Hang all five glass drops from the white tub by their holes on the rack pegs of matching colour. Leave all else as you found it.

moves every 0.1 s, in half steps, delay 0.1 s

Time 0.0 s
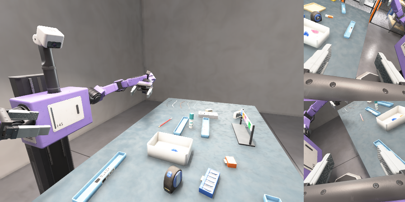C517 R414548354553536577576520438094e314573322 L481554465473533409404489525094e429555563

hold
R500496500 L500496500
R500488500e500488500 L500488500e500488500
R500476500e500476500 L500476500e500476500
R500462500e500462500 L500462500e500460500
R500450500e502452499 L498450501e500452500
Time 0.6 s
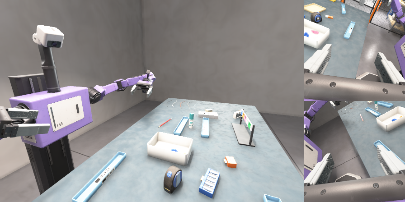C517 R414545354553536577576520438094e314569322 L481552465473533409404489525094e429551563

R500438500e504444498 L500438500e502444499
R500436500e504440498 L500434500e502442499
R500440500e500442500 L500440500e500442500
R500442500e500444500 L500444500e500444500
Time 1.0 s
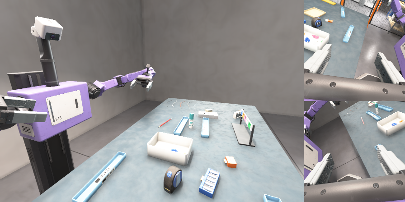C517 R414534354553536577576520438094e315559321 L481541465473533409404489525094e429541562

R500446500e498444501 L500446500e500444500
R500442500e500444500 L500442500e500444500
R500444500e500444500 L500442500e500444500
R500444500e500446500 L500444500e500444500
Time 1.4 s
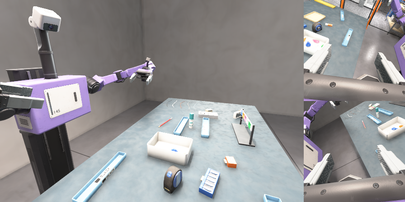C517 R414524354553536577576520438094e315549321 L481531465473533409404489525094e429531562

R500444500e500444500 L500444500e500444500
R500446500e498446501 L500446500e500444500
R500446500e498444501 L500446500e500444500
R500446500e498444501 L500446500e500444500
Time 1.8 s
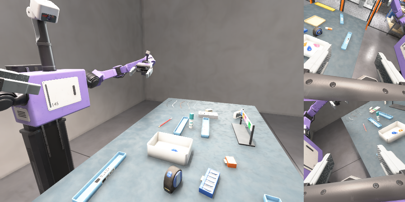C517 R414515354553536577576520438094e314539321 L481521465473533409404489525094e429522562

R500442500e500444500 L500442500e500444500
R500442500e500444500 L500444500e500444500
R500448500e498446501 L500450500e498446501
R500460500e495452503 L498460501e498452501
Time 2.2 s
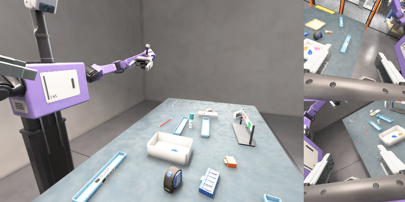C517 R414505354553536577576520438094e314529321 L481511464473533409404489525094e429512562

R498474501e495468503 L498472501e498466501
hold
hold
hold
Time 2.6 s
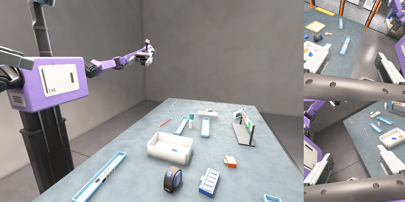C517 R413500355553536577576520438094e314525322 L480507465473533409404489525094e429507563

hold
R500498500 L500498500
R500498500
B501500500
B508500500
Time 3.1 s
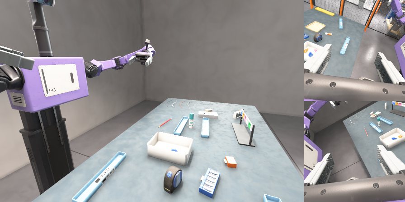C517 R413500354553536577576520438094e314525322 L481507465473533409404489525094e429507563

B520500500
B535500500
B547500500
B557500500
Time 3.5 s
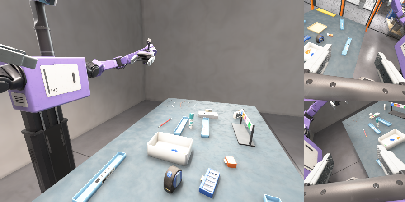C517 R421500351553536577576520438094e325525317 L488506462473533409404489524094e440507558

B564500500
B568500500
B568500500
B564500500
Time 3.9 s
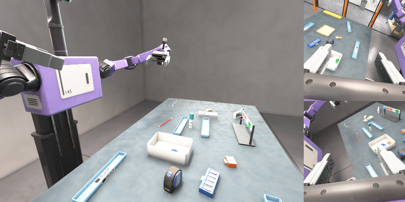C517 R446500341553536577576520438094e349525307 L513507451473533409404489525094e465507548

B557500500
B548500500
B536500500
B522500500
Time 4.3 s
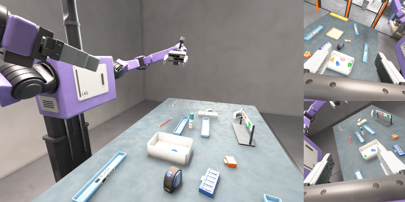C517 R467501333553536577576520438094e368525299 L534507443473533410404488525094e483507540

hold
hold
hold
hold
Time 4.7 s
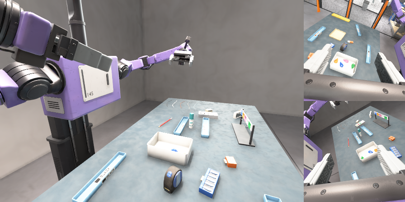C517 R469500332553536577576520438094e370525299 L536507442473533409404489525094e485507540

hold
hold
hold
hold
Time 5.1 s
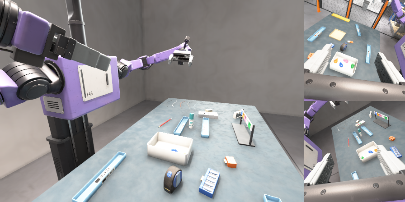C517 R470500331553536577576520438094e370525299 L537507442473533409404489525094e485507540

hold
hold
hold
E506503
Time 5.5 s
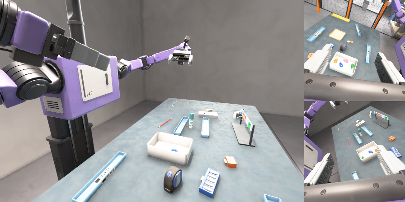C517 R469500332553536577576520438094e370525299 L536507442473533409404489525094e485507540

E527514
E558531
E587547
E601554
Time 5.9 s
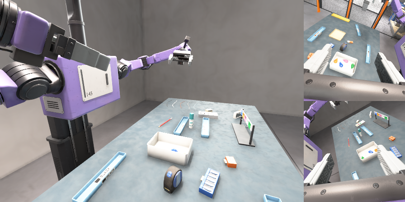C517 R469500332553536577576520438094e370525299 L536507442473533409404489525094e485507540

E593550
E565534
hold
hold
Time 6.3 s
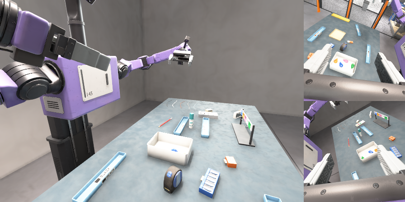C517 R469500332553536577576520438094e370525299 L536507442473533409404489525094e485507540

hold
hold
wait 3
L500498498
L502496492498498500500
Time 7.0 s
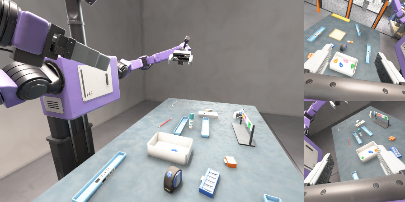C517 R469500332553536577576520438094e370525299 L536507442473533409404489525094e485507540

L505490484494496500500
L507486472490494500500
L509480462486492498500
L514476450484490497500
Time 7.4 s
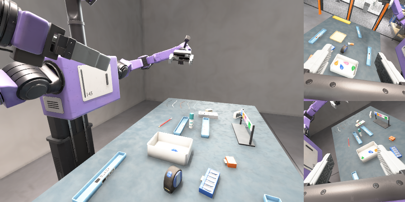C517 R469500332553536577576520438094e370525299 L537505438475529408403490523094e486506539

L518472443480488497500e514486488
L522470433478484499500e518490487
L526472427476480499500
L531474421476476499500
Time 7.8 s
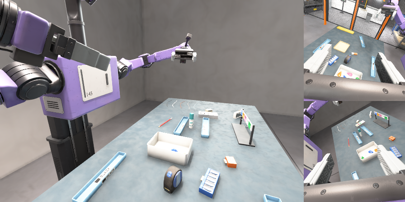C517 R469500332553536577576520438094e370525299 L541500428483519403402493516094e489503536

L535478417478472497500e527488477
L537486413480468497500e531492473
L539496411482464499500e533496471
L543510413486460502500e535498469
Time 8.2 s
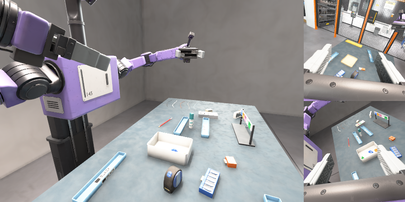C517 R469500332553536577576520438094e370525299 L547497413499506400400496501094e494501532

L541526417490458504500e539498461
L539542421496456504500e541506459
L534558427504456506500
L526576435512454510500
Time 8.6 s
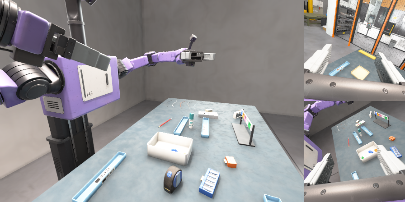C517 R469500332553536577576520438094e370525299 L554502398523501403403493477094e502501525

L518590445520456513500e541526455
L503604456526458515500e539532455
L489616466531462519500e537536455
L475624477537468521500e533542455
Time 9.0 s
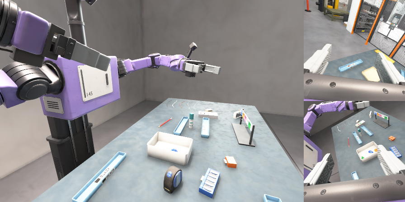C517 R469500331553536577576520438094e370525299 L557518389546515413413491452094e509506517

L460628487541472523500e532544451
L446626496545478525500e527548455
L434622506547484528500e525548457
Re502502500 L424616513547490528500e519550461
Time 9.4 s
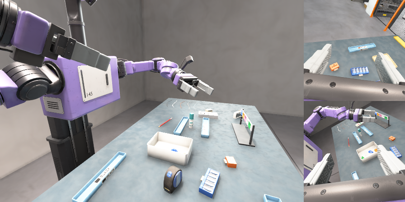C517 R469500331553536577576520438094e370525299 L550540386555542428423493436094e514514509

L419604519545494527500e513552462
L415592523543496527500e511550464
L417580527539500527500e507546470
L419568529537502527500e507538476
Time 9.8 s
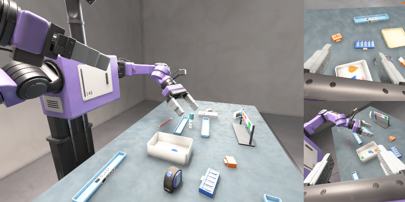C517 R469500331553536577576520438094e370525299 L535558390549568445426498432094e516523503

L425554528531504525500e503536476
L435542524527504521500e503528480
L445532520521504517500e501526482
L461522517516504513500e500516488
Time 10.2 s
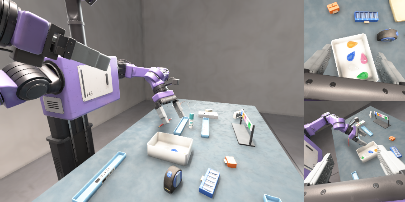C517 R469500331553536577576520438094e370525299 L522567394536583458425500434094e516529499

L474514511510504508500e500510496
L488508506506502504500e500506496
hold
hold
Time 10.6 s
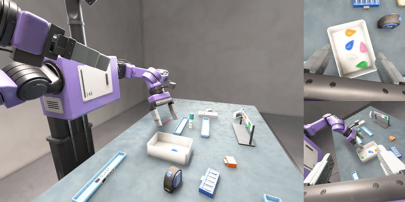C517 R469500331553536577576520438094e370525299 L518570396532587463424500436094e516530499

hold
L512522494512510504500
L526546487526522509460
L535566483538534515460
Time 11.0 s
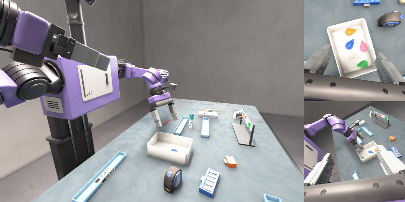C517 R469500332553536577576520438094e370526299 L520573395528590467420503440093e517530496

L535568483541538517460
L524562487541542519460
L516552493541542521460
L508538496535540521477
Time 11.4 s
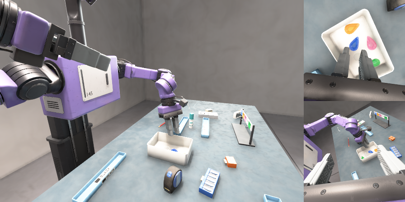C517 R470500331553536577576520438094e370526299 L525584393511598487408505462013e520528484

L506528498531534521500
L502516498520522515500
hold
hold
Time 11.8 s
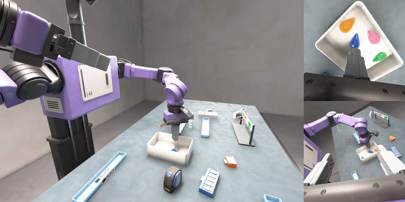C517 R470500331553536577576520438094e370526299 L525588392500600500403500478000e520526476

hold
hold
hold
L500520502500502500500
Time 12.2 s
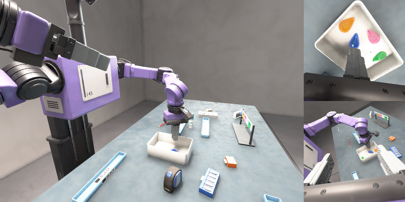C517 R469500332553536577576520438094e370526299 L525588392500600500403500477000e520526476

L500538502
L500556502
L500558500
L500554500e492536498
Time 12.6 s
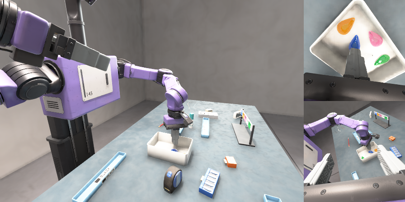C517 R469500332553536577576520438094e370526299 L525596393500600500402500478000e520530475

L500542500e494528500
L500528502
L500518502
hold
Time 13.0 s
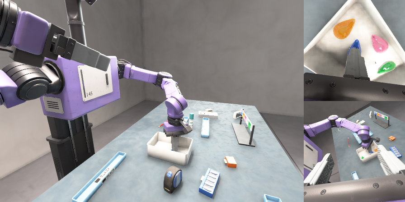C517 R469500331553536577576520438094e370526299 L525602393500600500402500478000e519534475

L500504500
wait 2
L504504492
L508504486
L513504478
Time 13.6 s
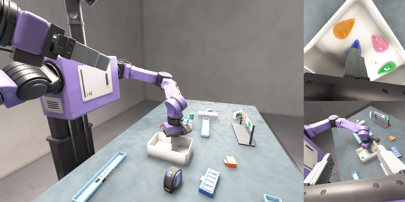C517 R469500332553536577576520438094e370526299 L525602392500600500402500478000e519534474

L513504478
L509504484
hold
L500498500
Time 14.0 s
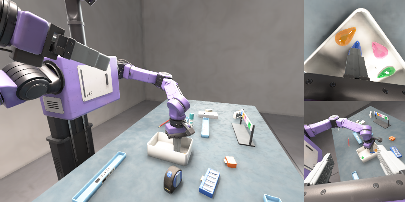C517 R469500332553536577576520438094e370526299 L527602389500600500402500478000e519533471

L500492504502500500536
L498490510520500505500
L498490514542500509500
L495490516558500512500
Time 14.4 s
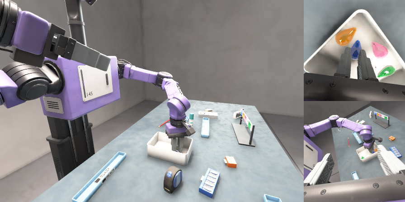C517 R470500332553536577576520438094e370526299 L527601390498600506402500478036e519531467

L496490514558500512500
L498490510540500507500
hold
L500498504506500500500
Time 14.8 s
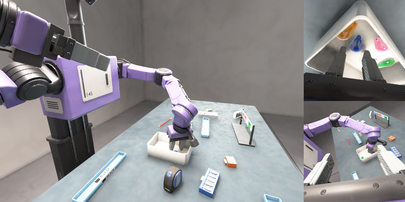C517 R469500331553536577576520438094e370526299 L526600392492593535402500478036e516526452

hold
hold
L498512498
L496524500
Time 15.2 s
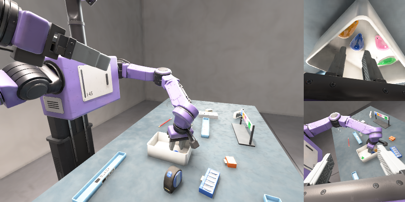C517 R469500332553536577576520438094e370526299 L526600393492593537402500478036e516526452

L496528502
L500522502
hold
L500504500
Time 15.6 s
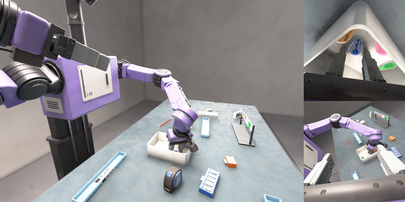C517 R469500332553536577576520438094e370526299 L526604393492593537402500478036e515528451

hold
hold
hold
L500502500500500500492
hold
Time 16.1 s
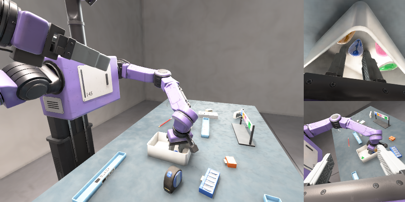C517 R469500332553536577576520438094e370526299 L526604393492593537402500478036e515528451

L500502500500500500492
hold
L500498500500500500492
L500476500
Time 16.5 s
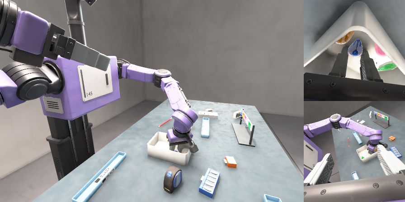C517 R469500332553536577576520438094e370526299 L526604392492593537402500478029e515528451

L500446500
L502412500
L504394504
L521394519498496494500
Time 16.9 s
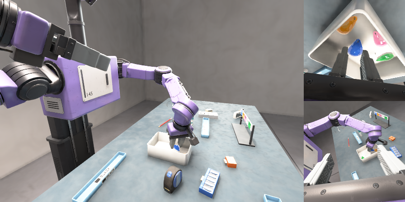C517 R469500331553536577576520438094e370526299 L526591392492593536402501478029e517520453

L541406537494492488500
L566430558491486476500e521464581
L584452573485482469500e519474601
Re498498500 L593472581483478463500e516490609
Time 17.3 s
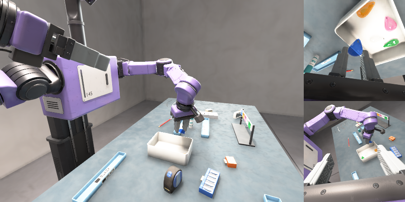C517 R469500331553536577576520438094e370526299 L536578401501595531405511471029e520512466

L597480581479476461500
L597484579477474459500
L597490581475474459500
L597494581473474461500
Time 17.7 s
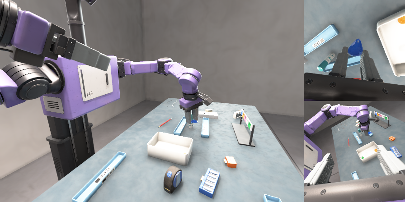C517 R469500331553536577576520438094e370525299 L553575415521596520415528455029e521512485

L597498581471476463500
L599500579469476463500
L599502579467476465500
L599506579465476465500
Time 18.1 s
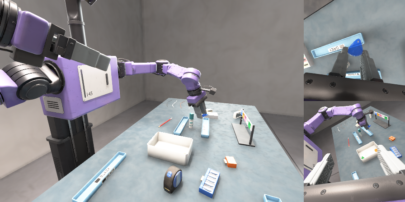C517 R469500332553536577576520438094e370525299 L570574429540592507430535437029e516516503

L599508579463478467500e461538581
L600512577461478469500
L602514575459480469500
L602520573459480471500
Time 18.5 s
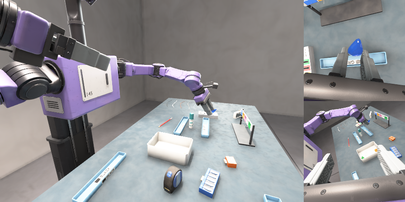C517 R469500332553536577576520438094e370525299 L588576443556582494447530421029e510522516

L602522571457482471500
L602528567455484473500
L600534563455484475500
L592542553457486477500
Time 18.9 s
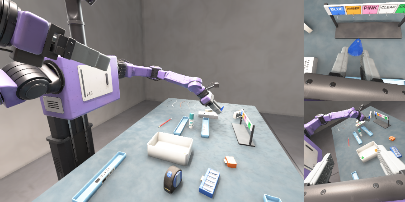C517 R469500332553536577576520438094e370525299 L606581455570568480460516410029e505527521

L581546539461488481500
L563546520468492485500
L550542506476496489500
L536528495
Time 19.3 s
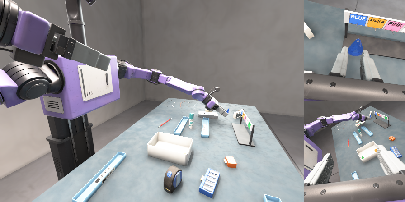C517 R470500332553536577576520438094e370525299 L618588461578556472466500406029e506533517

L526516493
L514504492
L508502494e502510490
hold
